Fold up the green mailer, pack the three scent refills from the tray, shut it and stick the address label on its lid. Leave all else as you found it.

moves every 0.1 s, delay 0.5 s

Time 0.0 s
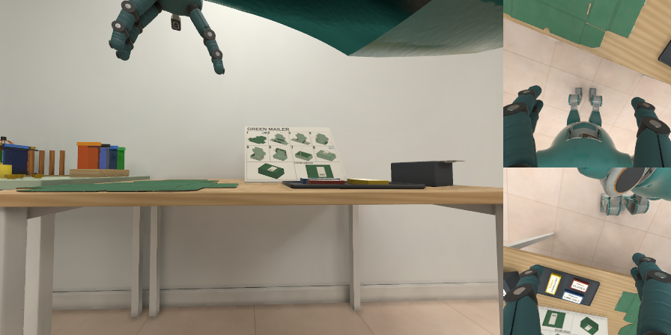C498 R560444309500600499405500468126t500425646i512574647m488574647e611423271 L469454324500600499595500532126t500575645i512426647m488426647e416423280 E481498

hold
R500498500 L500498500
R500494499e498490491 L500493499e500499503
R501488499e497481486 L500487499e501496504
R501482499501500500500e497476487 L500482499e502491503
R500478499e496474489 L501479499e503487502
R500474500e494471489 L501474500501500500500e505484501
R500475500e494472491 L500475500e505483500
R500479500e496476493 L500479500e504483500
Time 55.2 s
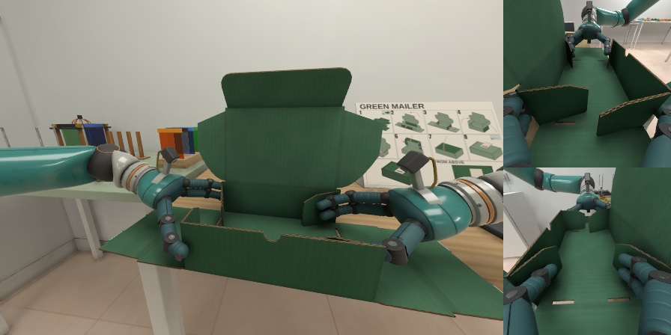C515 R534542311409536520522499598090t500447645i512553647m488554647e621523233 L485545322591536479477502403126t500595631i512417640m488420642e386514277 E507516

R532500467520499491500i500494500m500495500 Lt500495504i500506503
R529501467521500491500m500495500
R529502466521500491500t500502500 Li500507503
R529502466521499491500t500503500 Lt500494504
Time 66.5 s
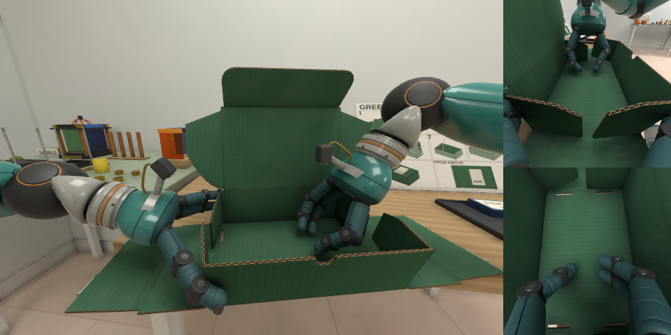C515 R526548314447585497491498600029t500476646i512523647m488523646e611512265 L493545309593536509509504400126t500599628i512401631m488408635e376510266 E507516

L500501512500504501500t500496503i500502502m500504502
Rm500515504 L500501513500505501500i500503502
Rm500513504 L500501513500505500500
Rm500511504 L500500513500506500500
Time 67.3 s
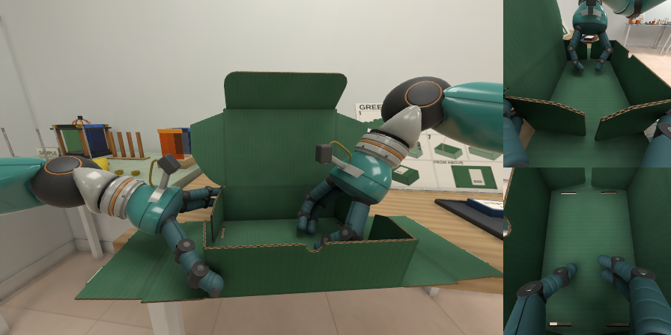C515 R526548314447585498491497600031t500476646i512523647m488527647e611512265 L493545313593536503502503400126t500598629i512401631m488411636e378513268 E507516

Rm500500501 Lm500502502
Rm500498501 Li500501501
Rm500497501 Lm500503502
Rm500495500
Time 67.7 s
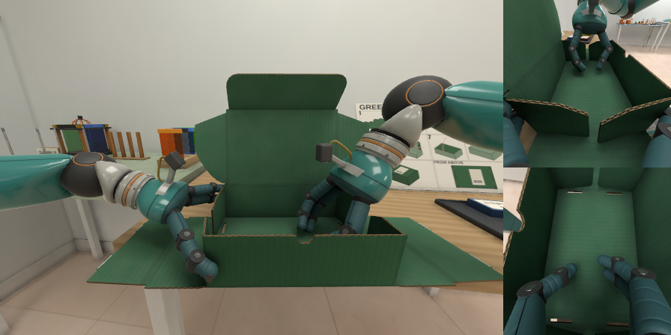C515 R526547315447585498491497600033t500476646i512523647m488530648e611512265 L492545317593535496494503400126t500598629i512403632m488412637e382515271 E507516

R500509498496499500500m500494500
Rm500492499
Rm500491499 Lt500497502i500501500
R500509496m500491499 L501500502t500498501
Rm500490499 L501500501500498501500t500499501i500499500m500501501
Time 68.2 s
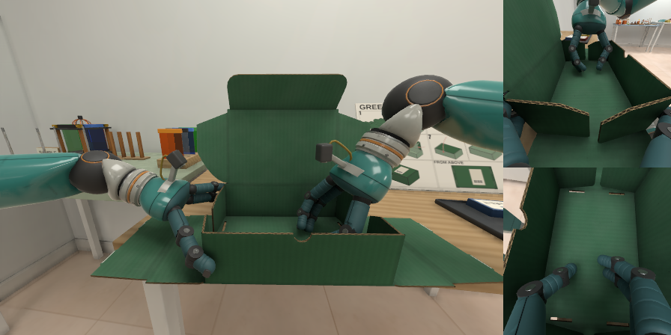C515 R526547315447585498491497600033t500476646i512523647m488531649e611512265 L492545318593535493492503400126t500598629i512402631m488413638e383516272 E507516

Rm500488499 L501500499500496501500t500501499i500497498m500499499
R500509496m500487498 L502500497500496500500t500502499i500496498m500497498
Rm500487498 L502500497500495499500t500503497i500496497m500496497
R500510495m500487498 L501500498500496499500m500495497
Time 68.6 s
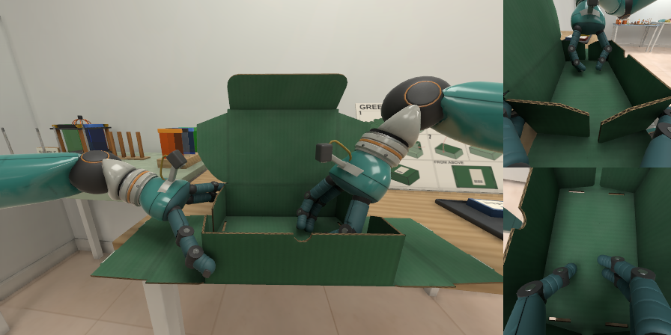C515 R526547315447585498491497600033t500476646i512523647m488530648e611512265 L492545318593535493492503400126t500598629i512403632m488413638e383516272 E507516

R500509495m500488498 L501500499500497500500
Rm500488498
Rm500488499
R500509495m500489499
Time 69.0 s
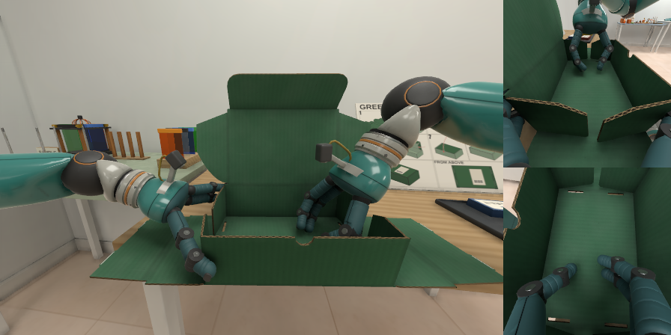C515 R526547315447585498491497600032t500476646i512523647m488528647e611512265 L492545317593536497496503400126t500601627i512400630m488412637e381515271 E507516

Rm500489499 Lm500509506
R500510495 Lm500512509
Lm500512508
Lt500498502i500502502m500499499
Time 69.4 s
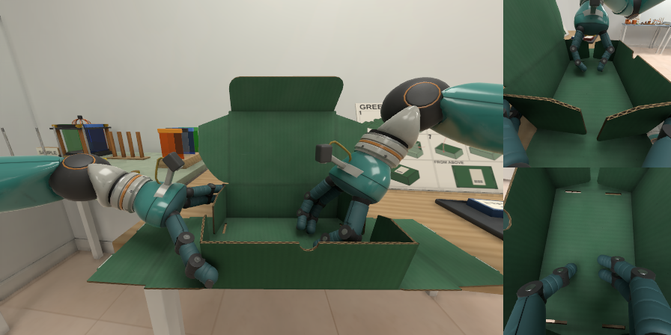C515 R526548315447585498491497600030t500476646i512523647m488524646e611512265 L493545316593536501500503400126t500602625i512398629m488407634e380514269 E507516

L501500501t500494504i500504503m500501499
Lt500491507i500506505m500504501
Lm500506503
Lt500492506i500505504m500506503
Li500505503m500506503
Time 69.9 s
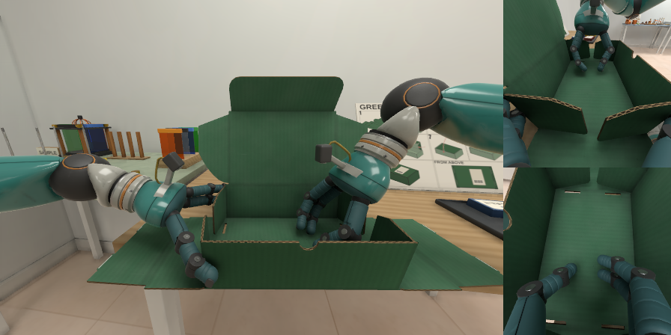C515 R526548315447585498491497600029t500476646i512523647m488523646e611512265 L492545316593535502500503400126t500602625i512398629m488412639e380514269 E507516

Rm500491500 Lt500493505
Lm500505503
Lt500494505
Lt500494505m500505503
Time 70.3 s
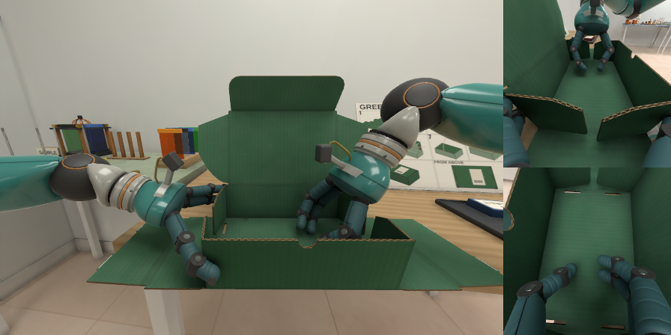C515 R526548315447585498491497600029t500476646i512523647m488522646e611512265 L492545316593535501500503400126t500599628i512401631m488413638e380514269 E507516

R500509495t500498500i500502500m500493500 Lm500506503
R500503496497500500500t500489500i500510500m500503501
R501493498t500481500i500518500m500514501 Lm500506503
R502476499498500500500t500476500i500524500m500527500 Li500504503m500505503
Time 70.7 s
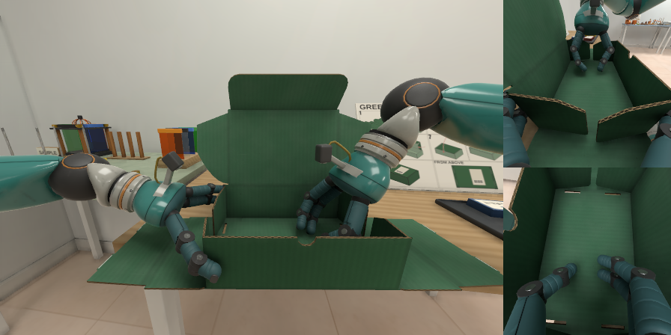C515 R526548315447585498491497600029t500476646i512523647m488522646e611512265 L492545316593535501500503400126t500596629i512405634m488416639e380514269 E507516

R505460498m500525499 L501501501500499500500i500504503m500506503
R511457495500501503500m500515499 Li500504502
R518459494500502506500 Li500503501m500506503
R524473493499503511500 Lt500493505i500505502m500508505
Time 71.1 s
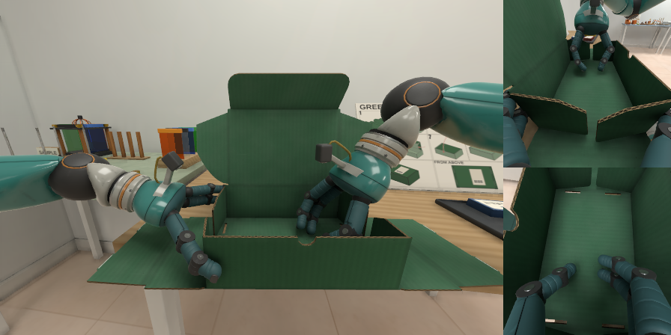C515 R526547315447585498491497600034t500473646i512526647m488523647e611512265 L492545316593536501500503400126t500596630i512405634m488416640e380514269 E507516

R528489494499505516500
R530498494499506519500 L500501501500501500500t500494504
R530501494499506520500 L500501502500502500500t500494504i500503501m500510504
R530504494499506520500 L501501503500503500500i500503502m500511505
